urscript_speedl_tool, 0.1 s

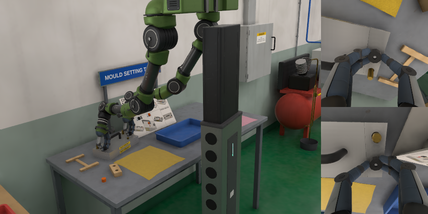R -249 764 1901, 1 100 1, 42 -2 91, 21, tips 0 -18 145, 12 19 146, -12 21 146. L -380 765 1687, 1 100 1, -42 1 -91, 21, tips 0 22 145, 12 -17 146, -12 -16 146. Base. Camera 833, -2 30 95, 100 5 0

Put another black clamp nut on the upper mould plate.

speedl(in_tool([0.007, 0.000, 0.000, -0.03, 0.04, 2.06]), a=5) # right
rq_move(242) # right
set_thumb([0.000, 0.000, 0.000]) # right
set_index([0.000, 0.000, 0.000]) # right
set_middle([0.000, 0.000, 0.000]) # right
speedl(in_tool([0.000, -0.004, 0.001, 0.00, 0.02, 2.07]), a=5) # left
rq_move(241) # left
set_thumb([0.000, 0.000, 0.000]) # left
set_index([0.000, 0.000, 0.000]) # left
set_middle([0.000, 0.000, 0.000]) # left
set_base([0.000, 0.000, 0.00])
